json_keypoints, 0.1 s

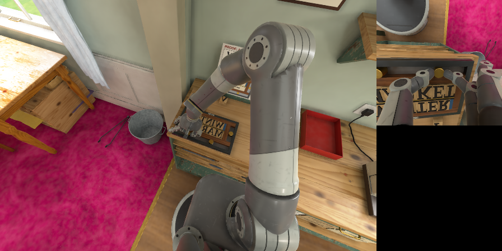R 403 328 50, 0 12 -99, 3 99 12, 20, tips 0 -23 175, 30 102 174, 0 20 177, -30 95 176. Base. Camera 2 180 878, 46 17 -87, 35 -94 0
{"arm": {"points": [402.8, 313.5, 169.0, 402.1, 308.2, 47.5, 403.2, 347.9, 52.3], "thumb": [0.0, -23.4, 175.2], "index": [30.3, 101.7, 174.2], "middle": [0.0, 19.9, 176.8], "ring": [-30.3, 95.4, 175.8]}, "base": [0.0, 0.0, 0.000]}

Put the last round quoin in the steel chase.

{"arm": {"points": [402.8, 313.7, 163.8, 402.3, 315.6, 43.2, 403.0, 340.9, 46.3], "thumb": [0.0, -11.4, 171.2], "index": [30.3, 107.7, 169.9], "middle": [0.0, 2.3, 170.7], "ring": [-30.3, 95.1, 175.9]}}
